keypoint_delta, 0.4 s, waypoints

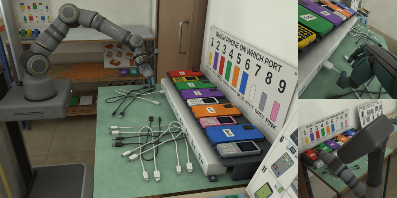R 32 456 978, 34 94 1, 10 -2 -99, 16, tips 14 20 90, 14 59 92, 5 37 62. Base. Camera 502, 1 46 89, 100 -1 0

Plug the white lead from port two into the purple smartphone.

R498499501501500504501500495t500499500i500499500m500500500 B505490500
